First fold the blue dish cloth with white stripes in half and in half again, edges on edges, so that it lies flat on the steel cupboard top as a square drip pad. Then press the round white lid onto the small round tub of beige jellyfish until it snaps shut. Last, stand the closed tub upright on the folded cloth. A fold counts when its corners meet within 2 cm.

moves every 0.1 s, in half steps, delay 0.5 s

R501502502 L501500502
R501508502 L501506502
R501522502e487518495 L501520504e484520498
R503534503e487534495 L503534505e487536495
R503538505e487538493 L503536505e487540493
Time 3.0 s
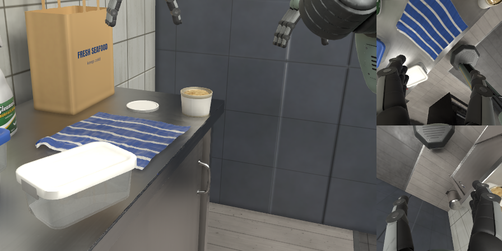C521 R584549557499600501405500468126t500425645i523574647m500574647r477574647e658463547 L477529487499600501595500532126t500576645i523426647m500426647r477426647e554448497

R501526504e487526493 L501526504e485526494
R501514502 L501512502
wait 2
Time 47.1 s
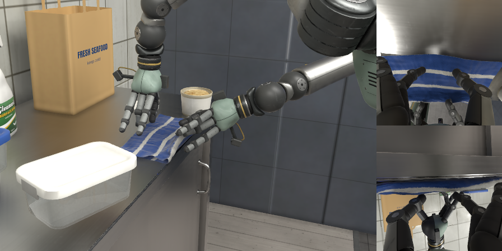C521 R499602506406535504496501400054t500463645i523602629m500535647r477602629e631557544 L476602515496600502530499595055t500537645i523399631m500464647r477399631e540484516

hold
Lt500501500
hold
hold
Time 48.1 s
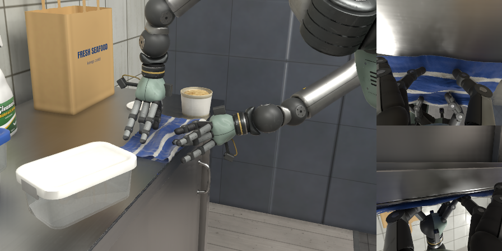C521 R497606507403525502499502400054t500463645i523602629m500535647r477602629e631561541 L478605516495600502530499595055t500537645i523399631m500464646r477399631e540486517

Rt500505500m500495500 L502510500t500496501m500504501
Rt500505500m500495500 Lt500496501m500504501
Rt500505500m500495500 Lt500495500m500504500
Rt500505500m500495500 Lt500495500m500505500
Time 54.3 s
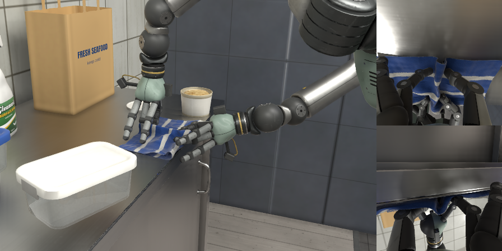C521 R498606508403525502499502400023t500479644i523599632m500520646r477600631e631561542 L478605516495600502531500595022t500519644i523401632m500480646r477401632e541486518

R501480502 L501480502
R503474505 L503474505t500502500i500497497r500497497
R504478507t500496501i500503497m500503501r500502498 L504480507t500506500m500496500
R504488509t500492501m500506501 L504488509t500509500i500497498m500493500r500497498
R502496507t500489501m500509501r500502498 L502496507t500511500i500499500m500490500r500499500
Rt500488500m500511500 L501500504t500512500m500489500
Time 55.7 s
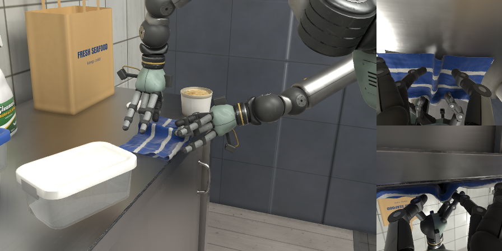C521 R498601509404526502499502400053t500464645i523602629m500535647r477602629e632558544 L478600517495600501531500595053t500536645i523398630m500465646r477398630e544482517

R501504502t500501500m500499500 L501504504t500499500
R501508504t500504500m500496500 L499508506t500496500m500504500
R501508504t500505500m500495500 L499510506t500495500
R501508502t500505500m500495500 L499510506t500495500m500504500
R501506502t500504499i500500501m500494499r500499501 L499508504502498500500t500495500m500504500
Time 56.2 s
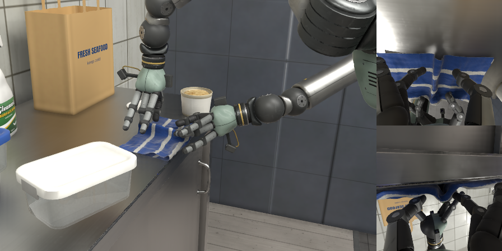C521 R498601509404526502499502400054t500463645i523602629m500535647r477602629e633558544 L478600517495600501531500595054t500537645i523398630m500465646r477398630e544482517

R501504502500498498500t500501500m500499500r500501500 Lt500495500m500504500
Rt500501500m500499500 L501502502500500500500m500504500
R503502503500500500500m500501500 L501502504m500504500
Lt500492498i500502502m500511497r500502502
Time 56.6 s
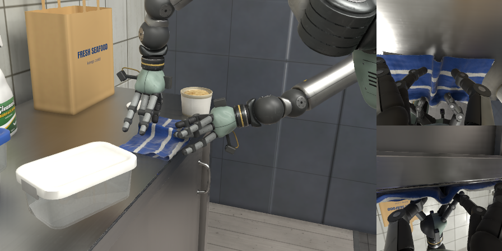C521 R498602509404526502499502400046t500467645i523602629m500531647r477602629e633559544 L477601518495600501531500595047t500533645i523398630m500469646r477398630e543484517

R501502502 Lt500499500i500500499m500501500r500500499
Lm500498501
Li500498498r500498498
R504506501 L500506502i500498498r500498498
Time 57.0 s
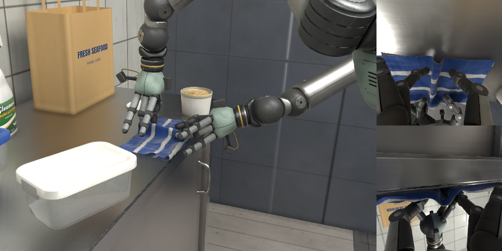C521 R498603509404527501499502400042t500469645i523602629m500529647r477602630e633558544 L477602518495600502530499595038t500528645i523398630m500473646r477398630e542484517

R506514499 L497514503
R506516501 L497518503
R501512502 L501514502
R497508503 L506510501i500497498r500497498
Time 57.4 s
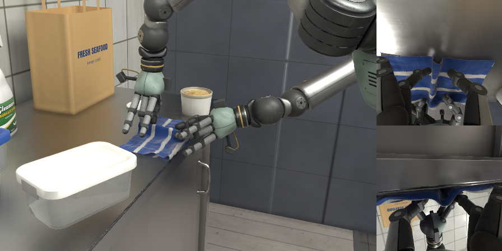C521 R498603509404527501499502400042t500469645i523602630m500529646r477602630e633559544 L477602518495600502530499595035t500527645i523401632m500475646r477401632e542484517

R498508501 L508508500
R500506502 L508508500i500496496r500496496
Lt500501500
R500504502498500500500
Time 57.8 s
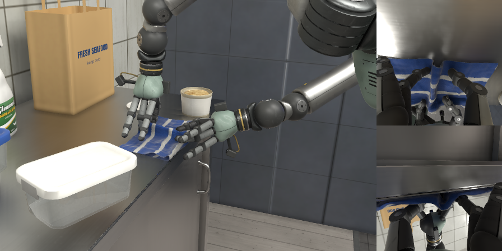C521 R498606509404527501499502400042t500469645i523602630m500529646r477602630e633560543 L476605518495600502530499595035t500527645i523402633m500474646r477402633e541486518

hold
Rt500501500
Lt500502501m500499501
R499506504
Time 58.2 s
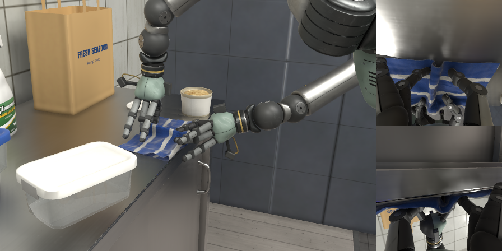C521 R498606509404527502499502400042t500469645i523602630m500529646r477602630e632561543 L477605518495600502530499595035t500527645i523399630m500475646r477399630e541486518

R499508504 L504510501
Lm500498501
hold
Rm500500501
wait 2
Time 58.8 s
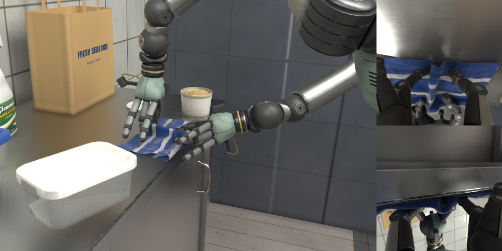C521 R498606509404527501499502400042t500469645i523602630m500529646r477602630e632561542 L477605518495600503530499595035t500527645i523398629m500475646r477398629e541486518

Lm500497501
R499508504
R499510504500500500500 L503510503499500498500
Rm500500499
R501510504500500498500
R499510504 L504512501t500502500
Lm500497501
Lt500503501
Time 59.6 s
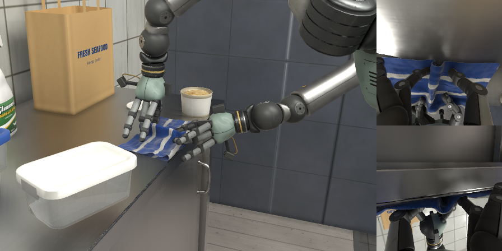C521 R497606509403526502499502400042t500469645i523602630m500529647r477602630e632561542 L477605518495600503530499595035t500527645i523398629m500475646r477398629e541486518

hold
Lm500496502
Rt500502500m500499500 Lt500499500m500500501
Rt500505500m500496500 Lt500496500m500504500
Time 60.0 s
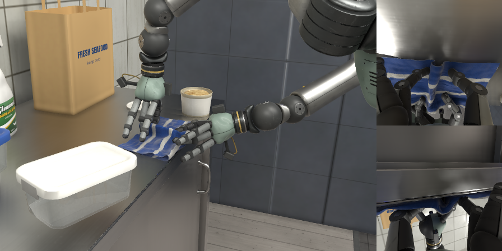C521 R497606509404526502499503400041t500470645i523602630m500529646r477602630e631561542 L477605518495600502530499595036t500528645i523398629m500475646r477398629e541487518

R501512504500500500500 L504510501t500495500m500505500
Rt500505500m500496500
R501512502t500505500m500496500 Lt500496500m500504500
Rt500505500m500496500 Lt500496500m500504500
Rt500505500m500496500 L502512500t500496501m500503501
Rt500505500m500496501 Lt500496501m500503501
Rt500505500m500496501 Lt500496501m500503501
R500514502t500506500m500495500 Lt500495500m500504500
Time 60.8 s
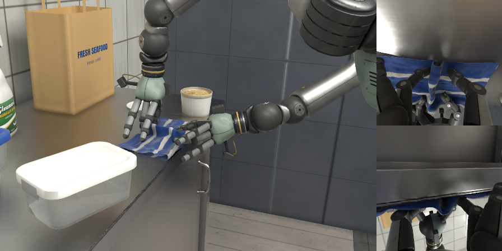C521 R497606509403526502499503400035t500473645i523602630m500525646r477602630e631561541 L478605518495600503530499595027t500524645i523398629m500479646r477398629e541486518

Rt500506500m500494500 Lt500495500m500504500
Rt500506500m500494500 Lt500495500m500504500
Rt500506500m500494500
Rt500506500m500494500 Lt500496501m500503501
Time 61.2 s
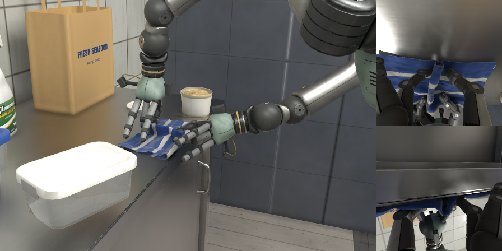C521 R497606509403526502499503400027t500477645i523602630m500522647r477602630e631561541 L478605518495600503530499595019t500519645i523398629m500483646r477398629e541486518

Rt500507499m500494499 Lt500497501m500503501
Rt500507499m500494499 Lt500497501m500503501
Rt500507499m500494499 Lt500501500m500504500
Rm500495500 Lm500505500
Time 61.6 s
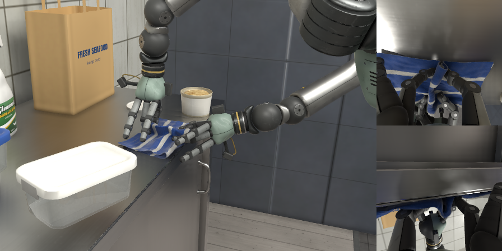C521 R497606509403525502499503400017t500482646i523602630m500516647r477602630e631561541 L478605518495600503530499595008t500514644i523398629m500488646r477398629e541487518

Rt500501499m500495500 Lt500498499m500503499
Rm500495500 L501512502t500492497i500503503m500511495r500503503
Rm500494499 Lt500486494i500505504m500518490r500505504
Rm500493499 Lt500483493i500506505m500522488r500506505
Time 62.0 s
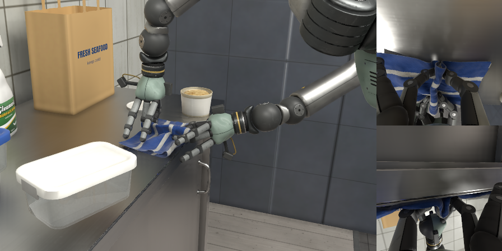C521 R497606509403525502499503400005t500487645i523602630m500510647r477602630e631561541 L478605517495600503530499595003t500511645i523398629m500490647r477398629e541486518

Rt500505498m500493496r500501499 Lt500484493i500506505r500506505
Rt500511496i500497502m500484492r500498502 Li500506505r500506505
Rt500517493i500494505m500476486r500495504 Li500507505r500507505
R503512505t500517492i500494505m500475485r500492506 L502510500i500507504r500507504
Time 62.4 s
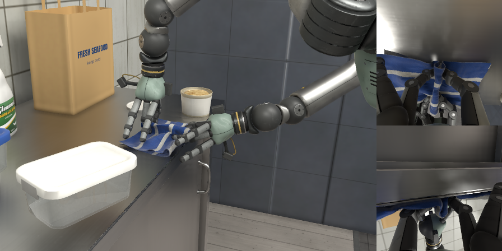C521 R497606508403525502499503400002t500487645i523602630m500506647r477602630e631561541 L478605518495600503530499595001t500511644i523400631m500493646r477400631e541487518

R503498505i500494505r500493505 L502496500i500507504r500507504
R503480505499498498500i500494505r500493505 L502478500i500507504r500507504
R501456504497496497500i500493505r500493504 L501458502498500501500i500507504r500507504
R503438505494494499500i500494504r500493504 L503440503498500501500i500507504r500507504
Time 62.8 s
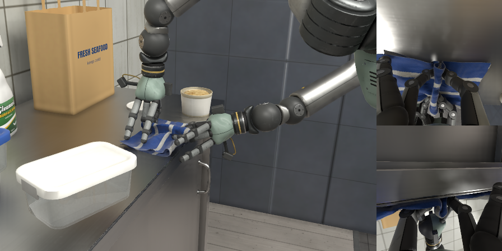C521 R497606509403525502499503400001t500487645i523599632m500505647r477599632e631561541 L478605518495600503530499595000t500511644i523407637m500493646r477407637e541487518

R500424500492492498500r500493504e496458517 L505426497494500501500i500506503r500506503
R496414493492490498500i500496502r500493504e492450517 L496416491492500500500
R485416476488490499500i500496502r500493504e479458503 L486418474491500502500
R474424457484488498500i500496502 L476426453487500503500
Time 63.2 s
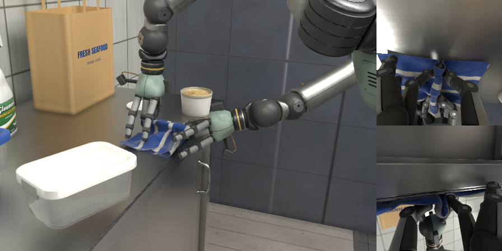C521 R496602509404527500501502400000t500488645i523592638m500506647r477590639e632558544 L477600517495600502530500595000t500511644i523416642m500493646r477416642e543483517

R465438440484486496500i500495502r500497501 L468440437485500504500i500501500r500501500
R464452436484488496500i500495502 L465454432485500504500e479490487
R468464439486490499500i500495502r500498500 L468466437485500504500e476494490
R473472448488492499500i500496502 L474474446487500503500
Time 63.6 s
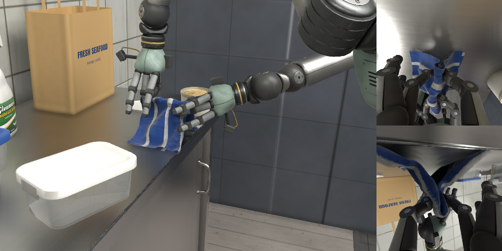C521 R495584506404528492507495400000t500488645i523586641m500506647r477582644e632549548 L476583514494600497530505595000t500511644i523421645m500492646r477421645e549474514

R480482462490494500500 L481482460489500502500
R488488474492496500500 L488488474491500502500
R495506488494498499500 L495504488493500502500
R501524502494500499500 L501524502493500502500
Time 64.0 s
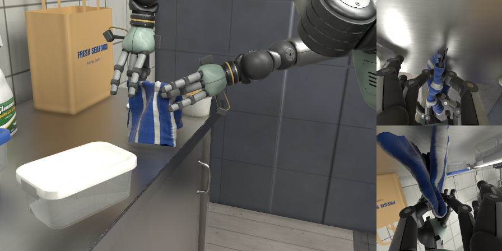C521 R487572491406529480516484403000t500488645i523580644m500506647r477578645e624545543 L469571499491599486530516594000t500510644i523423645m500492646r477423645e549471511

R508544516495506497500 L505544520493500504500
R512558534494514492500 L510558535491500504500
R517556549492522490500 L516558551491500504500
R522550561493528488500 L521552565491500502500
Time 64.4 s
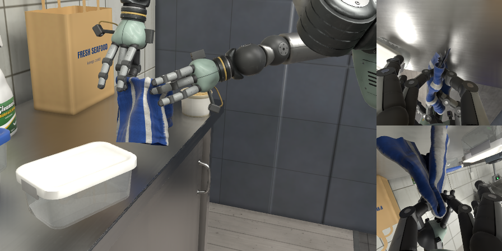C521 R484570485407528475519478404000t500488645i523577645m500506647r477577645e620546539 L465569492490597480529523593000t500510644i523423645m500492646r477423645e547472512

R525548566495528486500e508514502 L524548570493500502500
R523548565497526487500e506512499 L523550567495500503500
R521550565497524489500e505514497 L521554567
R522552563496522491500 L519552564498500501500
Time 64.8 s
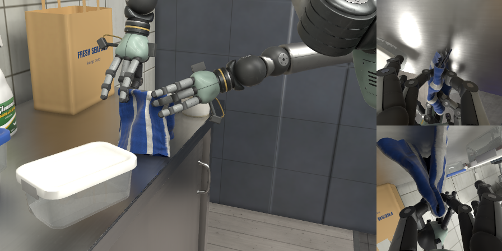C521 R486581491407532483508473404000t500488645i523577645m500506647r477577645e623552539 L467580498487596474529529591000t500510644i523422645m500492646r477422645e549480517

R519550556498518491500 L519550558
R519544550498516491500 L518544552
R515536541499512494500 L512536542500500500500e481520504
R511528530499510496500 L508528533e479516501
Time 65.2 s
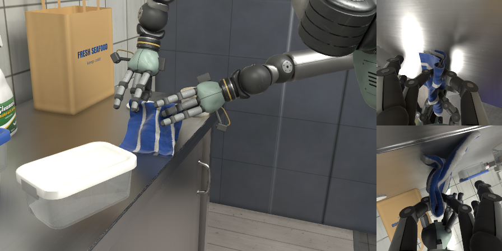C521 R491591505408540500487470406000t500488645i523577645m500506647r477577645e627555541 L472591513486594470528533590000t500510644i523422645m500492646r477423645e551488522

R506516518 L506516518
L504506507
hold
hold
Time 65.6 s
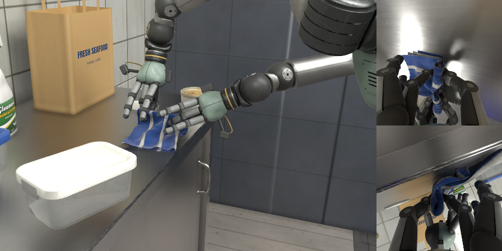C521 R494601516412546510474470408000t500488645i523577645m500506647r477577645e630558542 L475600524486594469528534590000t500510644i523423645m500492646r477423645e551494524

hold
L501502502498500501500
R501496502 L501496502500500500500
R503486503504496499500 L501484502502500499500
